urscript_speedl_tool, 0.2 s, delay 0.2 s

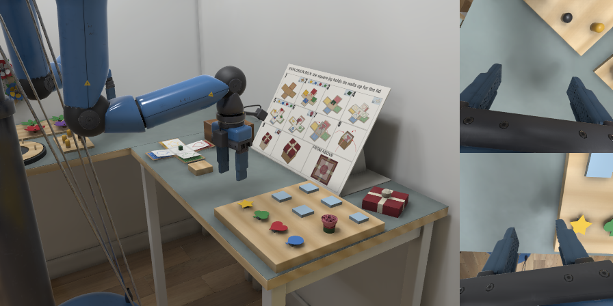R -7 448 995, 0 100 1, 67 1 -74, 54. L -471 405 1520, 0 100 0, -86 0 51, 94. Base. Camera 533, -1 37 93, 100 3 0

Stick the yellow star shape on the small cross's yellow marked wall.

speedl(in_tool([-0.016, 0.103, 0.040, 0.00, 0.00, 0.31]), a=5) # right
rq_move(109) # right
speedl(in_tool([0.000, 0.000, 0.000, 0.00, 0.00, 0.00]), a=5) # left
rq_move(0) # left
set_base([0.000, 0.000, 0.00])
